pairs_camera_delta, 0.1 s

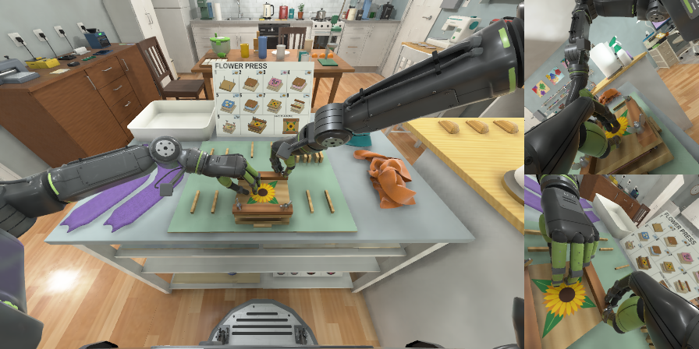R 59 -11 521, 0 69 72, -59 -58 56, 13, tips 15 33 124, 24 61 125, 6 61 125, -10 41 66, -21 40 59. L -34 43 485, 50 61 62, -87 34 36, 12, tips 15 -33 124, 24 -60 126, 6 -61 126, -10 -41 66, -22 -39 59. Base. Head 0 46. Camera 1258, 0 -70 -72

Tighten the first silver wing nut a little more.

R: position x=-1 y=+0 z=+0 rotation rx=+0.0 ry=+8.2 rz=+8.4 grip=-13 thumb thumb_x=+2 thumb_y=+4 thumb_z=+0 index index_x=+0 index_y=-1 index_z=+0 middle middle_x=-1 middle_y=-3 middle_z=-1 ring ring_x=+0 ring_y=+0 ring_z=+0 little little_x=+0 little_y=+0 little_z=+0 | L: position x=+0 y=+2 z=+1 grip=+5 thumb thumb_x=+0 thumb_y=+6 thumb_z=+1 index index_x=+0 index_y=+1 index_z=-1 middle middle_x=+0 middle_y=+0 middle_z=+0 ring ring_x=+0 ring_y=+0 ring_z=+0 little little_x=+1 little_y=+0 little_z=-1 | base forward=+0 left=+0 turn_left=+0.0
